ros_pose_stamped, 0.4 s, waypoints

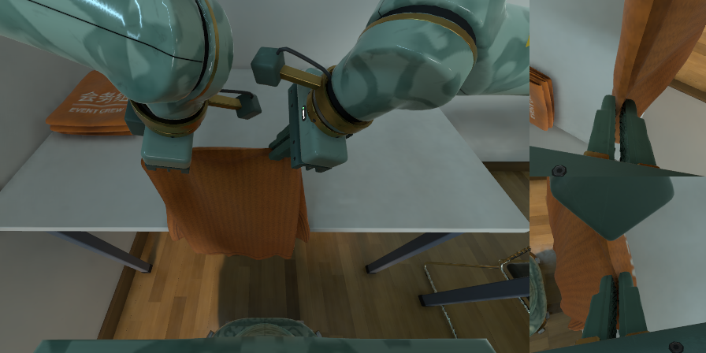R 411 -21 233, 30 43 -85, 94 0 34, 5. L 408 142 233, 31 35 -88, -94 0 -33, 7. Base. Head 0 54. Camera 184 0 480, 58 0 -81, 0 -100 0
right_pose: {position: {x: 0.4115, y: -0.0206, z: 0.2326}, orientation: {x: -0.652, y: -0.708, z: -0.271, w: 0.034}}
right_gripper: {position: 0.0049}
left_pose: {position: {x: 0.4079, y: 0.1420, z: 0.2335}, orientation: {x: -0.707, y: 0.665, z: 0.007, w: 0.243}}
left_gripper: {position: 0.0065}
base: {forward: 0.0000, left: 0.0000, turn_left: 0.000}
head: {pan: -0.002, tilt: 0.951}

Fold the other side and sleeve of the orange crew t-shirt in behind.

right_pose: {position: {x: 0.4114, y: -0.0209, z: 0.2328}, orientation: {x: -0.652, y: -0.708, z: -0.271, w: 0.034}}
right_gripper: {position: 0.0040}
left_pose: {position: {x: 0.4085, y: 0.1422, z: 0.2338}, orientation: {x: -0.707, y: 0.665, z: 0.007, w: 0.243}}
left_gripper: {position: 0.0071}
base: {forward: 0.0414, left: 0.0018, turn_left: 0.000}
head: {pan: -0.001, tilt: 0.950}
